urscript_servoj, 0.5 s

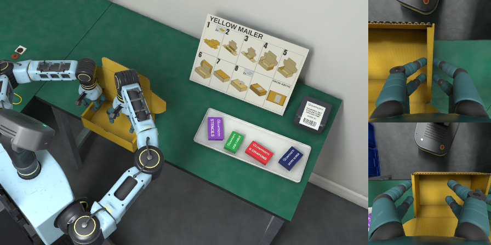R joints 91 -4 -83 65 95 -103 -39, 442 72 145, -16 -6 -98, -33 94 0, 67, tips 18 -41 131, 19 42 131, -19 41 131, -19 -42 132. L joints 52 60 -53 115 75 -100 -23, 429 259 62, 0 0 -100, -33 95 0, 8, tips 18 12 131, 19 -12 131, -19 -15 131, -19 13 131. Torso joints 614. Base. Camera -66 -714 1692, 37 35 -86, 74 -68 4
servoj([1.5807, -0.0702, -1.4414, 1.1368, 1.6617, -1.7991, -0.6767]) # right
rq_move(103) # right
set_thumb([0.018, -0.041, 0.131]) # right
set_index([0.019, 0.042, 0.131]) # right
set_middle([-0.019, 0.041, 0.131]) # right
set_ring([-0.019, -0.042, 0.132]) # right
servoj([0.9092, 1.0479, -0.9295, 2.0048, 1.3078, -1.7402, -0.4082]) # left
rq_move(236) # left
set_thumb([0.018, 0.012, 0.131]) # left
set_index([0.019, -0.012, 0.131]) # left
set_middle([-0.019, -0.015, 0.131]) # left
set_ring([-0.019, 0.013, 0.131]) # left
set_torso([0.614])
set_base([0.000, 0.000, 0.0000])

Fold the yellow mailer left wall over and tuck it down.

servoj([1.5896, -0.1324, -1.4451, 1.0160, 1.6504, -1.8031, -0.7454]) # right
set_thumb([0.018, -0.042, 0.131]) # right
set_index([0.019, 0.041, 0.131]) # right
set_ring([-0.019, -0.041, 0.131]) # right
servoj([0.9484, 1.0012, -0.9207, 1.8094, 1.2856, -1.7368, -0.4712]) # left
rq_move(255) # left
set_thumb([0.018, 0.000, 0.125]) # left
set_index([0.019, 0.008, 0.122]) # left
set_middle([-0.019, 0.004, 0.123]) # left
set_ring([-0.019, -0.006, 0.123]) # left
set_base([0.000, 0.000, -0.0002])
